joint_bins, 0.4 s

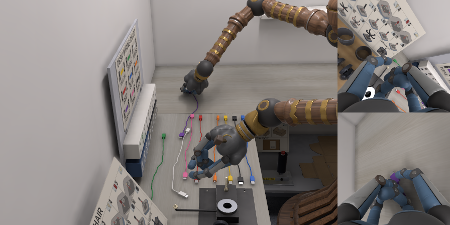R joints 44 100 -126 100 53 -76 -51, 768 -465 17, 35 -60 -72, -36 62 -70, 0, tips 0 21 144, 18 1 177, 0 -23 108, -17 2 176. L joints 97 110 -100 135 43 -44 -101, 632 519 241, 76 16 -63, 62 13 78, 0, tips 0 -21 142, 20 0 178, 0 23 108, -20 0 178. Torso joints 187. Base. Camera 508 1443 962, 17 -85 -49, -98 -17 -6

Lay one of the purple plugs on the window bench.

124 130 141 100 157 112 122 0 128 128 128 128 128 128 128 128 128 128 128 128 128 128 128 128 128 128 128 0 128 128 128 128 128 128 128 128 128 128 128 128 128 128 128 128
